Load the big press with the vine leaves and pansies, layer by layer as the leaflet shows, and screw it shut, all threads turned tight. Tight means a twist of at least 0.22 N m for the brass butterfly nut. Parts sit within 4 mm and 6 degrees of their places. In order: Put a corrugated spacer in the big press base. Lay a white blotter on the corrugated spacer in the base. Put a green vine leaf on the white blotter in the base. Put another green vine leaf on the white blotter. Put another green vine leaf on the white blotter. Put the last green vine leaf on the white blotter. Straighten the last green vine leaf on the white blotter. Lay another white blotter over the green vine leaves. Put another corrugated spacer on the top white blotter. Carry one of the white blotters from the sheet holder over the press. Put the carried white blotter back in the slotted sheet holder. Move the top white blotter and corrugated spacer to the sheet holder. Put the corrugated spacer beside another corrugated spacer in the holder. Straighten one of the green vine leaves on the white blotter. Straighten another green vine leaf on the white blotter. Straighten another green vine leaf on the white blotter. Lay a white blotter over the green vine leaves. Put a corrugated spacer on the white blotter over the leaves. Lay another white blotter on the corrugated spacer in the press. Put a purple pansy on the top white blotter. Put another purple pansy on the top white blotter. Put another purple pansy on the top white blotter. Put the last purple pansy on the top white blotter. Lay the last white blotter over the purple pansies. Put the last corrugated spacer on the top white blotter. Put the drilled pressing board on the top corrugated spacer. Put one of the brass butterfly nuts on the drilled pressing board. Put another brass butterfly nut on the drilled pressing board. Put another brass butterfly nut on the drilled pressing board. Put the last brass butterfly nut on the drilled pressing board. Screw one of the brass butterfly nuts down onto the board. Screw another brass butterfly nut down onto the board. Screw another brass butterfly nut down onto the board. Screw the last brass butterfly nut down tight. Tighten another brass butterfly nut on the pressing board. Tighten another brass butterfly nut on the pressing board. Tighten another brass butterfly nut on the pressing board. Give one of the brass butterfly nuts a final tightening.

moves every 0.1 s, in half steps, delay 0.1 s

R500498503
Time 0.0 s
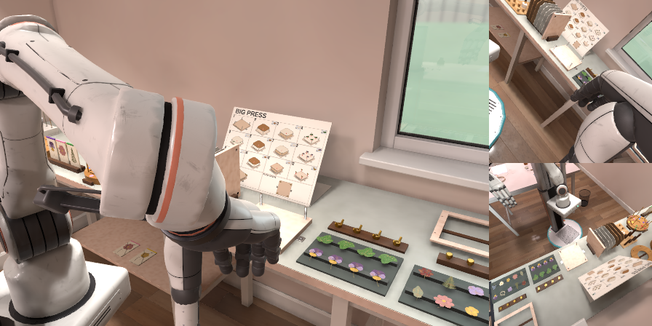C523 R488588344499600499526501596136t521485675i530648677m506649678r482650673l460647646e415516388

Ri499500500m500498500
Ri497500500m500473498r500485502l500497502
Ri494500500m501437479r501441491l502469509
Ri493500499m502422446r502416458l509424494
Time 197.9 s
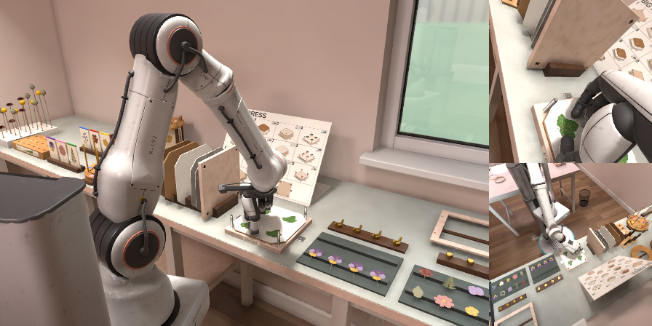C523 R500659503499600503484497599019t524539654i524596656m509562606r486557594l470555585e465516423

Rt500502500i500496500
Rt500502500i500495500
Rt500503500
Rt500499500i500499500m500500499r500500499l500500499
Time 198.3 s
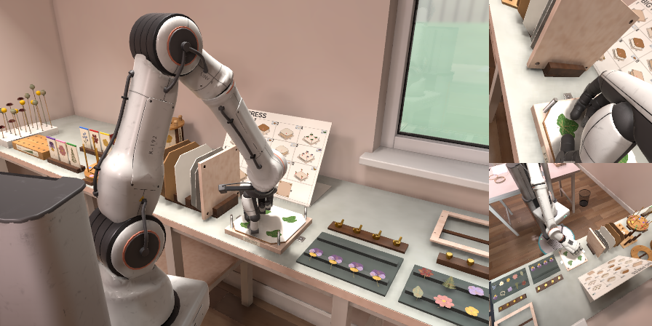C523 R500659503499600503484497599015t524540654i524592656m509561606r486557594l470555585e465516423

Rm500500497r500500497l500501497
Rt500500499m500500496r500500496
Rt500502499i500498499m500500496r500501497l501501497
R499500501r500501498
R498500504500498500500
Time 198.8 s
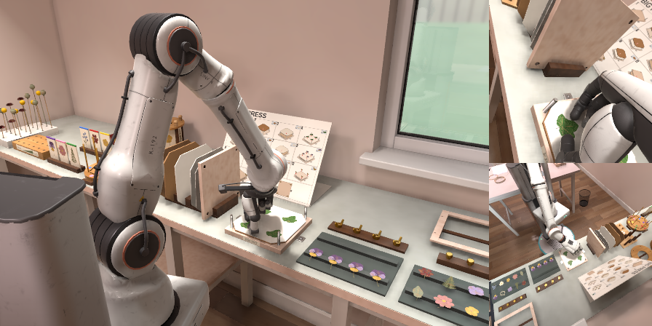C523 R500659503499600503484497599015t524540654i524592656m509561602r486557590l470556581e465516423

R498500507500496500500
Rm500501499
R498500504
R499500501
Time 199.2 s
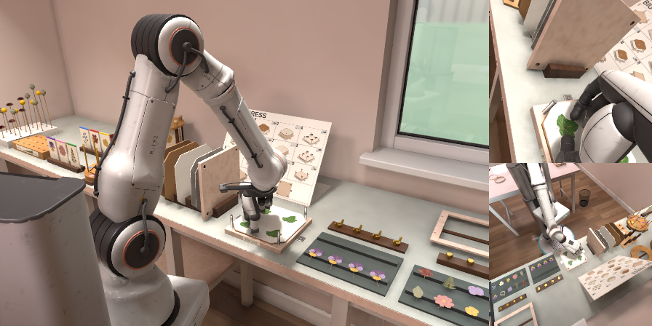C523 R500659504499600503482497598015t524540654i524592656m509562600r486558589l470557581e465516423

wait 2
Rt500501500i500499500
Rt500499500i500499500
Ri500501500
Rt500498500i500502500
Rt500497500i500503500
R499498499t499496500i499504500
Rt499493500i499508500m500500502r500500502l500499502
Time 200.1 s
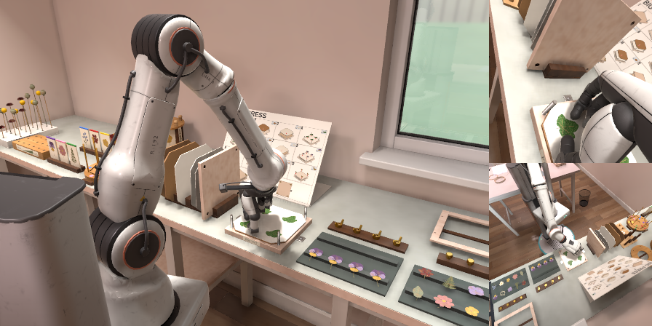C523 R500659505499600503482497598019t524538654i524593656m509562599r486558589l470557581e465516424

Rt500494501m500500504r500500503
Rt500498500i499504500m500500505l500500503
Rr500499502l500500502
Rt500501500i500499500r500499502
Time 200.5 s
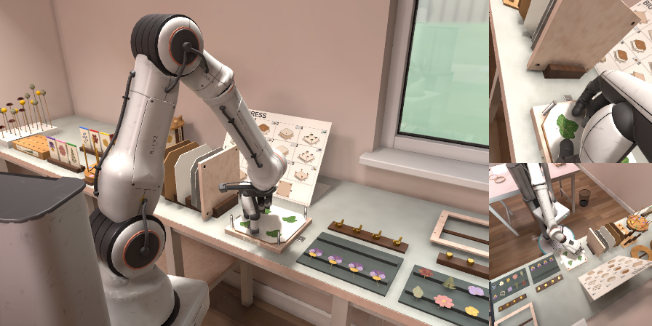C523 R500659505499600503482497598027t523532654i523601656m509562604r486558592l470556583e465516424

R501498499m500500501
R501496499
hold
hold
hold
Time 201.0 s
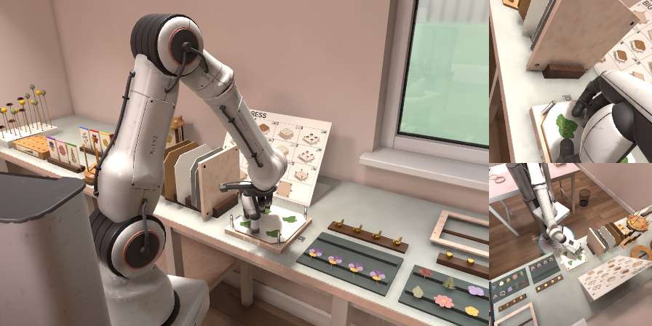C523 R500659505499600503482497598026t523533654i523600656m509562605r486557594l470556584e465516423

R499486499
R499472499
R500462500497512503500
R501464501493526507500
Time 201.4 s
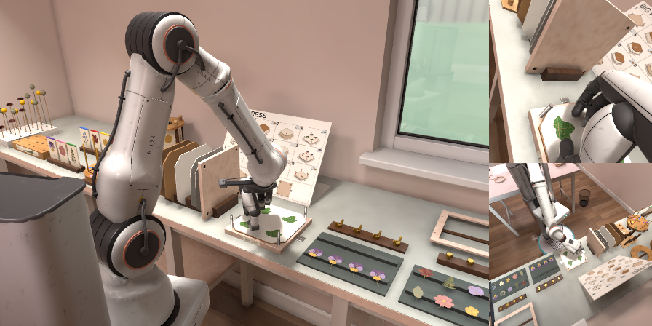C523 R500655505499600503483497599026t523533654i523600656m509562605r486557594l470556584e463515422

R500470500490536510500
R501476499490540510500
R503480500488538508500
R503484500489536505500
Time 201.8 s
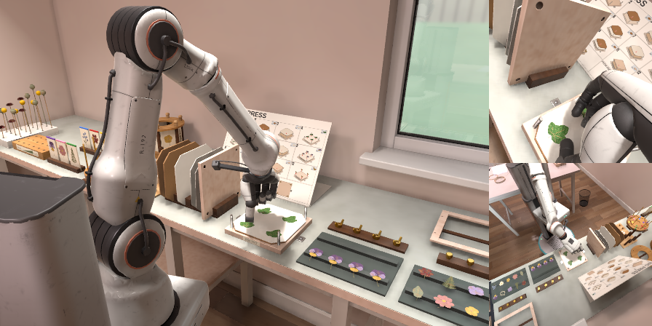C523 R500649504492600497511504599026t523533654i523600656m509562605r486557594l470556584e457513417

R501486499490532504500
R501486499491528503500
R503488500493526501500
R501490499492526500500
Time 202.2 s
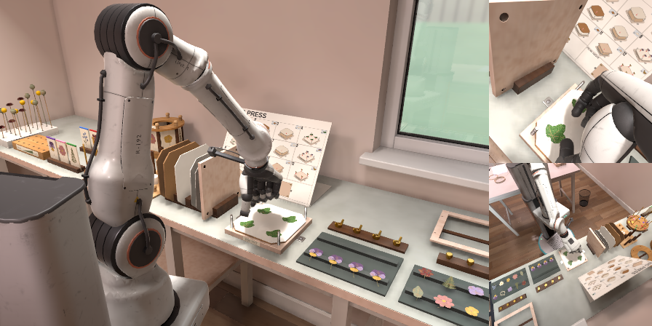C523 R500646504488599493531511595026t523533654i523600656m509562605r486557594l470556584e454512415

R503490497492524500500
R503490497494524500500
R503490497494524500500
R503492497493524498500
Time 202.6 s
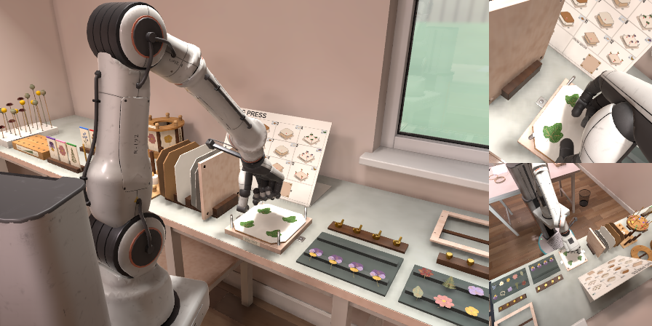C523 R501644504485598491550516585026t523533654i523600656m509562605r486557594l470556584e451511413

R504490499493524498500
R504490496493526498500
R506490495493528496500
R504490496493530496500
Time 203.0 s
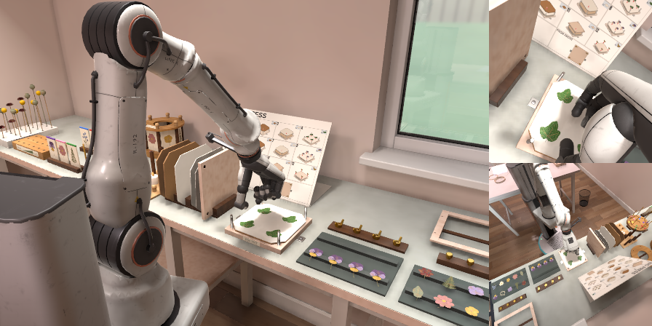C523 R502642504484598489565519573026t523533654i523600656m509562605r486557594l470556584e450511412

R506488495493534496500
R509488495493538493500
R512486492493546490500
R510486490493552490500
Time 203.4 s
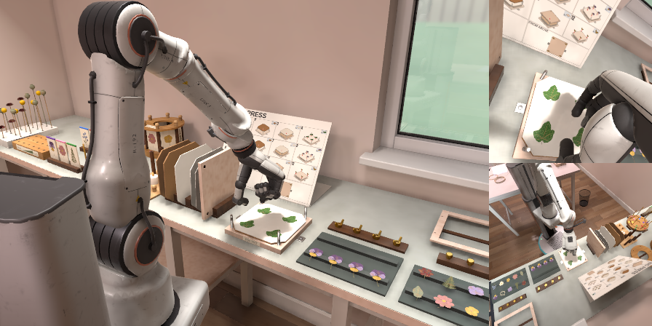C523 R503640503485598489583518552026t523533654i523600656m509562605r486557594l470556584e448511412

R512484489496558487500
R513484488499564482500
R515484486502564482500
R512486486503556483500
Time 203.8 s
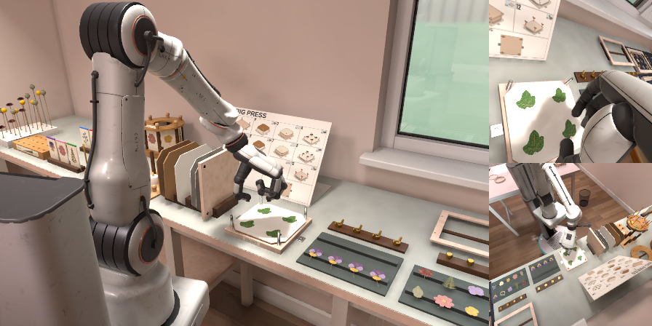C523 R507636501492600495599509511026t523533654i523600656m509562605r486557594l470556584e448511415

R509490489505544487500
R504494493505530490500
R503496494502516496500
hold
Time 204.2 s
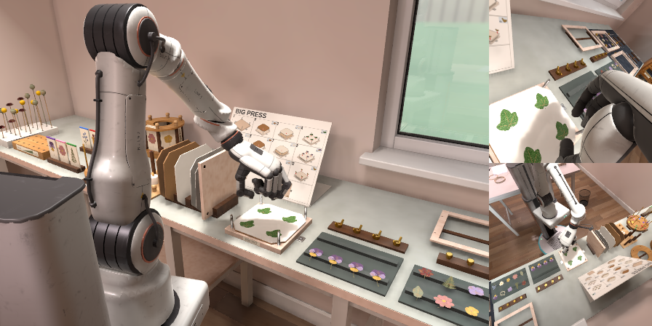C523 R509634500499600501599501483026t523533654i523600656m509562605r486557594l470556584e448512418

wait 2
R499500499i500500501
Rt501497506i499505508
Rt500485517i497520518
Rt502468522i498537520
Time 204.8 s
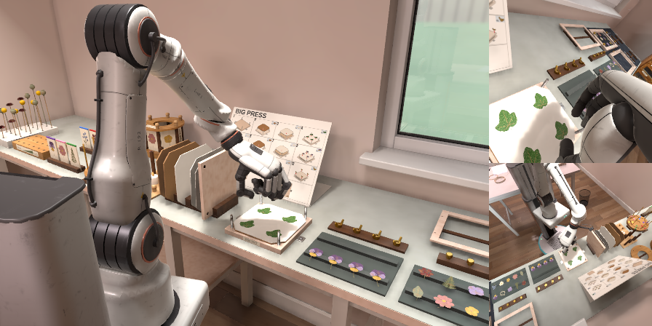C523 R509634500499600500598501481028t523533655i523601659m509562605r486557594l470556584e448512419

Rt500461515i500536512
Rt499467504i501526501
Rt497482498
hold
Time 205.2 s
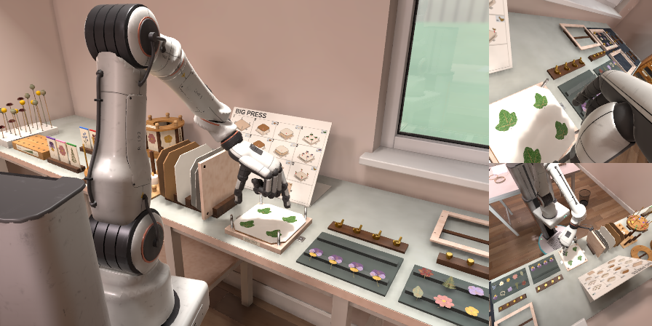C523 R509634500499600500598501481084t524496677i521641678m509562605r486557594l470556584e448512419

hold
Ri500501500
hold
R500490503500504500500t500511502i500489502
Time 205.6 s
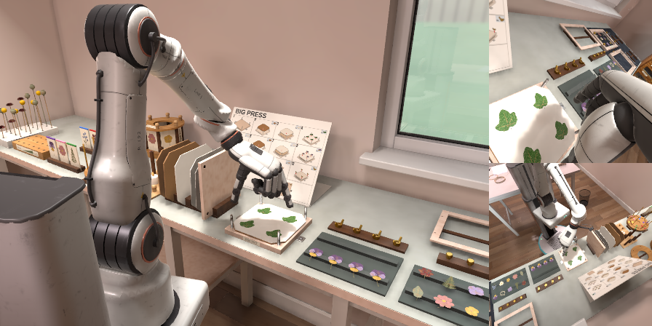C523 R509634499499600500598501481099t522485675i521648676m509562605r486557594l470556584e448512419

R502476511500508500500t500516502i500488502
R506456524500514500500t500516501i500489500
R509438536500522500500t500511500i500496498
R510422546499528499500t500510499
